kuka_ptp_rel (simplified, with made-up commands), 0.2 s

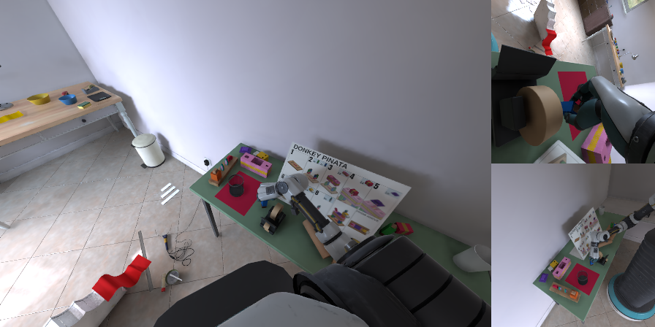R joints -5 30 105 56 -66 -73, 414 -300 70, 32 -12 -94, 34 94 -1, 9, tips 15 27 124, 17 60 125, 6 43 71, -10 40 63, -21 40 57. Torso joints 445. Base. Head -25 46. Camera 64 -39 769, 63 -29 -72, -42 -91 0

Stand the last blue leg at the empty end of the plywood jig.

PTP_REL {A1 -0.20, A2 1.69, A3 1.39, A4 1.49, A5 0.08, A6 1.40}
GRIP(0.0)
SET_thumb({thumb_x 0.1, thumb_y 1.0, thumb_z 0.5})
SET_index({index_x -0.5, index_y -1.6, index_z 0.9})
SET_middle({middle_x 0.0, middle_y 0.1, middle_z -2.6})
SET_ring({ring_x 0.0, ring_y 0.1, ring_z -1.6})
SET_little({little_x -0.6, little_y 0.6, little_z -1.1})
